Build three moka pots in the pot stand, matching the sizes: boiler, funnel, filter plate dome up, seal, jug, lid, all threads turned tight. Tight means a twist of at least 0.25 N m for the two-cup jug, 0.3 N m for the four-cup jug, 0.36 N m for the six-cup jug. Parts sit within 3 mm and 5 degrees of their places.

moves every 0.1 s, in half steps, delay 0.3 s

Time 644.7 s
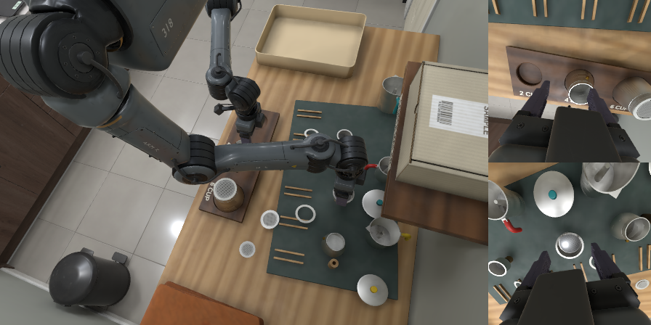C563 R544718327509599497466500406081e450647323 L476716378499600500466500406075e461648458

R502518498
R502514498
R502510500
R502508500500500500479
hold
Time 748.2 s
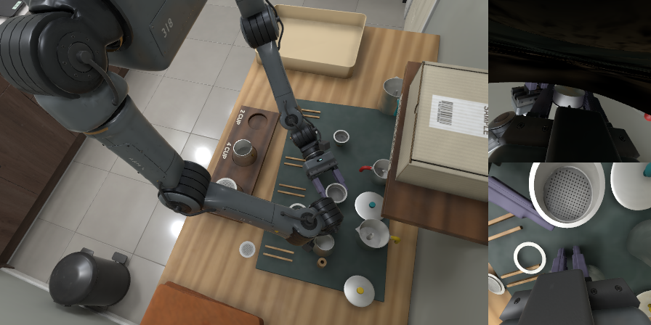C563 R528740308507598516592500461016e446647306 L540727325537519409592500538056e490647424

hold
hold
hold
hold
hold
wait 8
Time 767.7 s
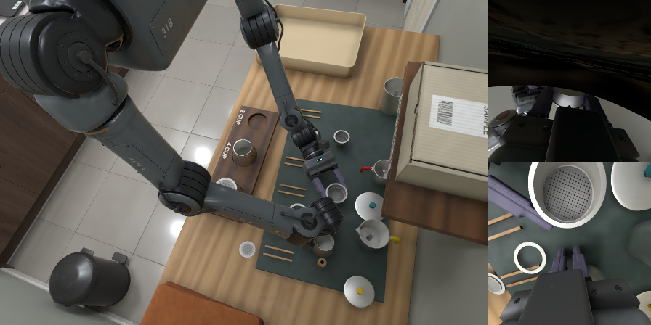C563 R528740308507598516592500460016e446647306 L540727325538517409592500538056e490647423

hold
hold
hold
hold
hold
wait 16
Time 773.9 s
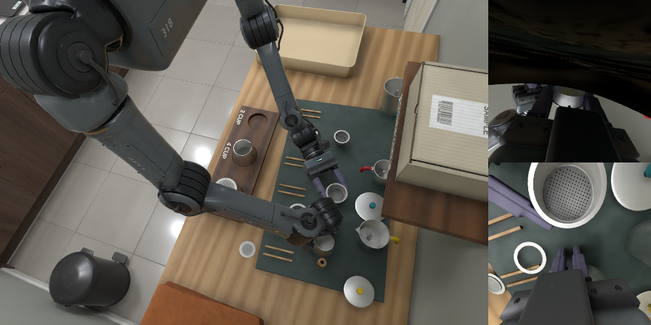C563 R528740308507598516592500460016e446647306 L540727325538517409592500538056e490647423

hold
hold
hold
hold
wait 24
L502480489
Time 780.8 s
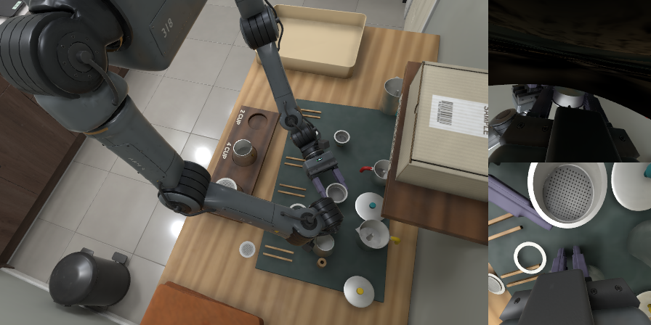C563 R528740308507598516592500460016e446647306 L540726326538516409592500538056e490647423

hold
hold
hold
hold
hold
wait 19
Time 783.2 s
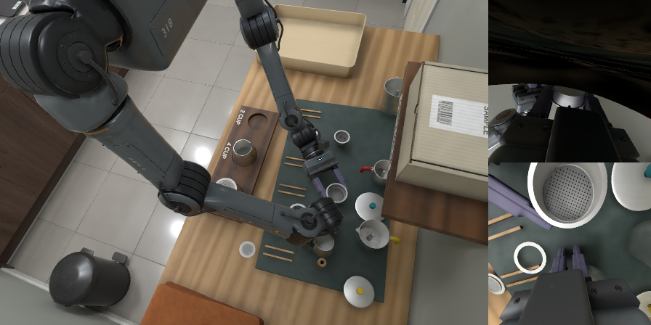C563 R528740308507598516592500460016e446647306 L540726326538516409592500538056e490647423

hold
hold
hold
hold
hold
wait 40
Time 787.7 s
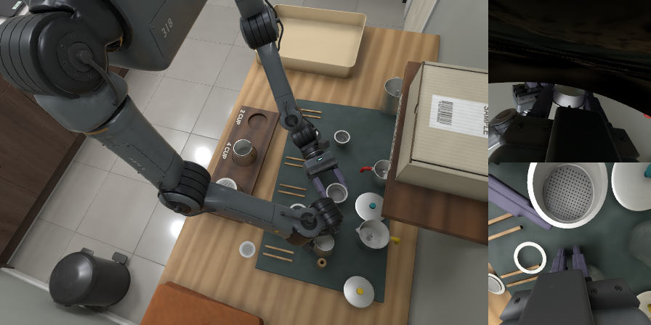C563 R528740308507598516592500460016e446647306 L540726326538516409592500538056e490647423

hold
hold
hold
hold
hold
hold
hold
L502480488
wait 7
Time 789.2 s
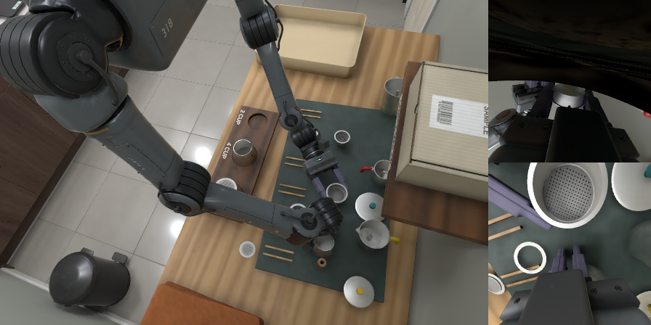C563 R528740308507598516592500460016e446647306 L540726326538516409592500538056e490647423

hold
hold
hold
hold
hold
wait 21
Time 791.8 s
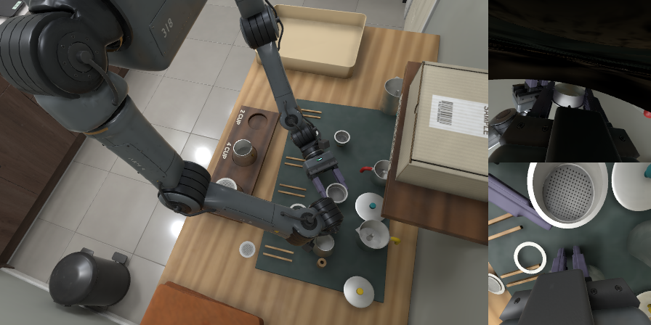C563 R528740308507598516592500460016e446647306 L540726326538516409592500538056e490647423

hold
hold
hold
hold
hold
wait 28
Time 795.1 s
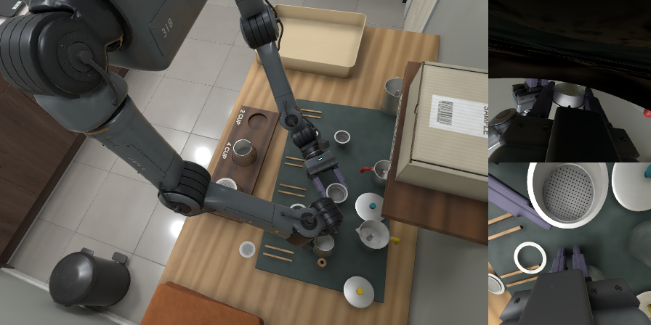C563 R528740308507598516592500460016e446647306 L540726325538516409593500538056e490647423

hold
hold
hold
hold
hold
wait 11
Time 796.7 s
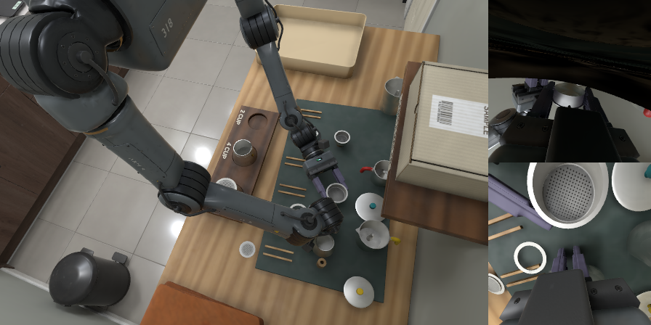C563 R528740308507598516592500460016e446647306 L540726325538516409592500538056e490647423

hold
hold
hold
hold
hold
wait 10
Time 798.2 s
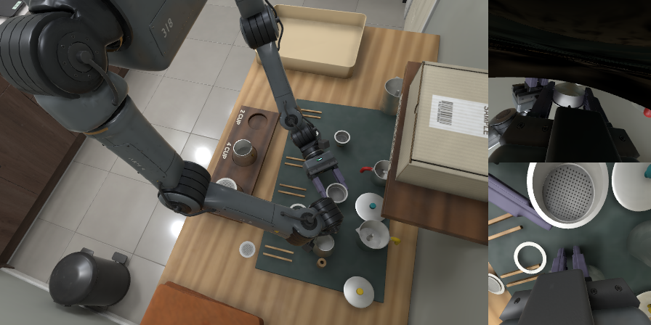C563 R528740308507598516592500460016e446647306 L540726325538516409592500538056e490647423

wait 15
L502482488493502497500
L502480488
hold
L502480488493504497500
hold
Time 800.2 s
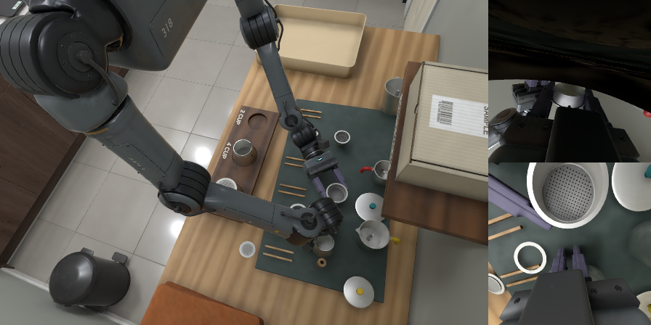C563 R528740308507598516592500460016e446647306 L540726325538515409592500538056e490647423

hold
L502480488493502497500
hold
hold
hold
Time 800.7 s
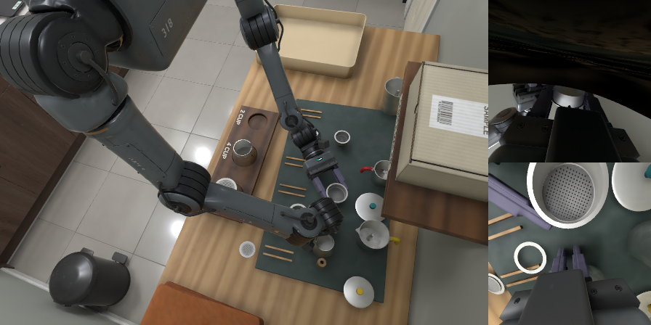C563 R528740308507598516592500460016e446647306 L540726325538514408592500538056e490646422

hold
hold
hold
hold
hold
hold
hold
hold
L502480488
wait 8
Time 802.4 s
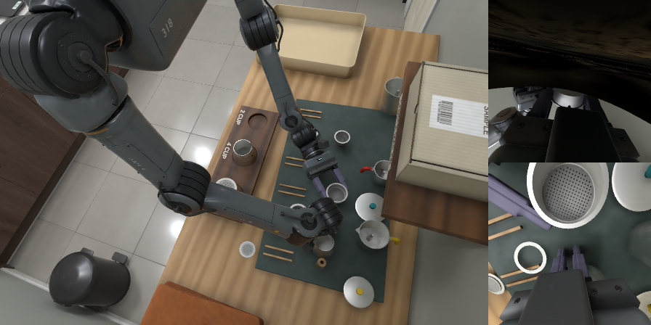C563 R528740308507598516592500461016e446647306 L540726325538514408592500538056e490646421

hold
hold
hold
hold
hold
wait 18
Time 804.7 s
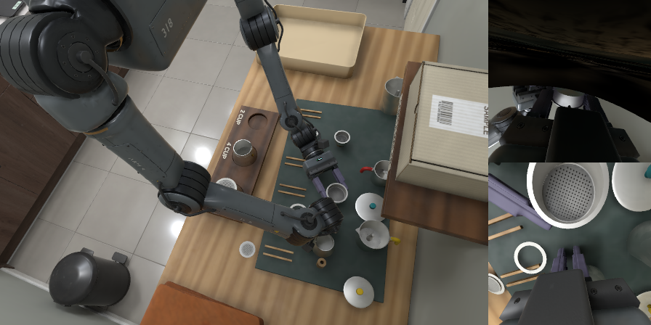C563 R528740308507598516592500461016e446647306 L540726325538514408592500538056e490646422

hold
hold
hold
hold
hold
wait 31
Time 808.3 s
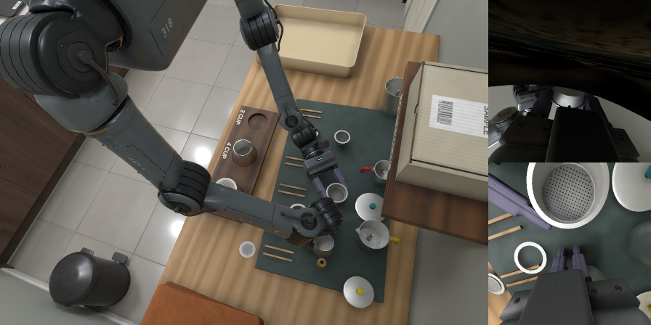C563 R528740308507598516592500461016e446647306 L540726325538514408592500538056e490646422

hold
hold
hold
hold
hold
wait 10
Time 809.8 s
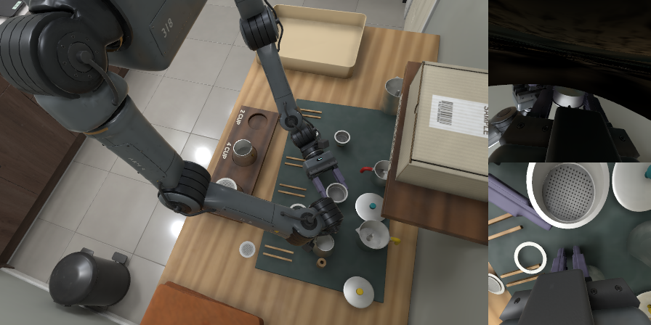C563 R528740308507598516592500461016e446647306 L540726325538514409592500538056e490646422

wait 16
L502480488
L502480488493504497500
L502480486491502497500
hold
hold
hold
hold
hold
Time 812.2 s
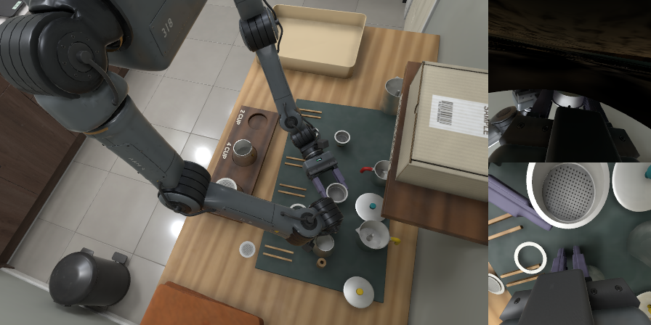C563 R528740308507598516592500461016e446647306 L540726325538513409592500539056e489646420

hold
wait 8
L500480488
hold
hold
hold
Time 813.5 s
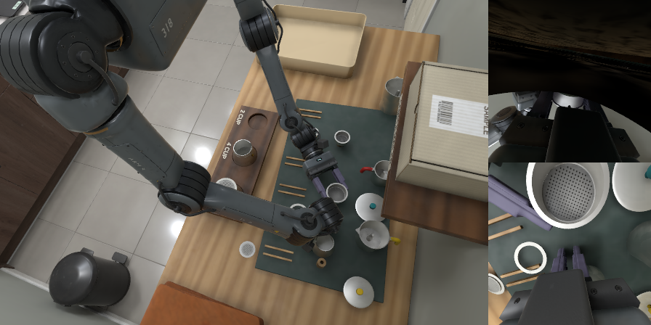C563 R528740308507598516592500461016e446647306 L540726325538512408592500539056e489646420

hold
hold
hold
hold
hold
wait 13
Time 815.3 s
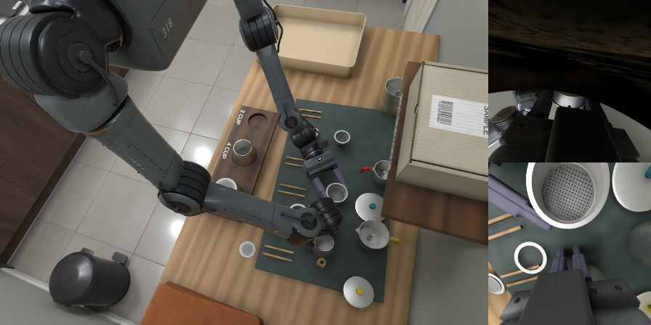C563 R527740308507598516592500461016e446647306 L540725325538512408592500539056e489646420

hold
hold
hold
hold
hold
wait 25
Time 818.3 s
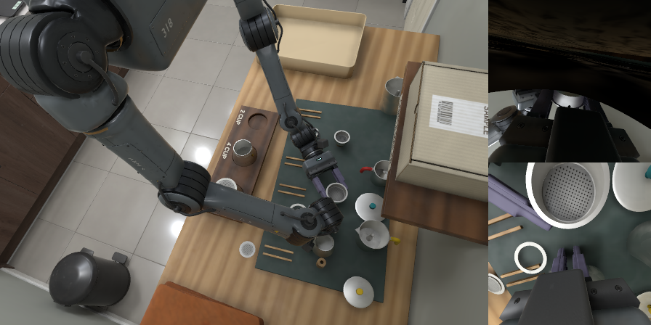C563 R527740308507598516592500461016e446647306 L540725325538512408592500539056e489646420

hold
hold
hold
hold
hold
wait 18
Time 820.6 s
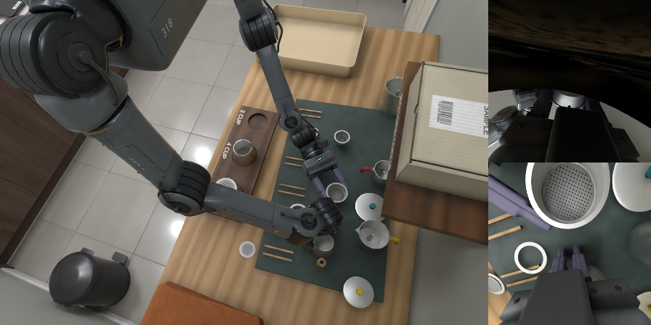C563 R527740308507598516592500461016e446647306 L540725325538512408592500539056e489646420

hold
hold
hold
hold
L502482486
hold
hold
L502482486496504499500
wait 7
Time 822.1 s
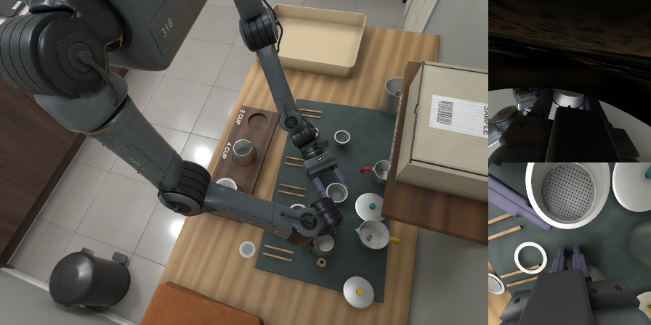C563 R528740308507598516592500461016e446647306 L540725325538512408592500539056e489646420

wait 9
L500480486493504497500
L500480486491504497500
hold
hold
hold
hold
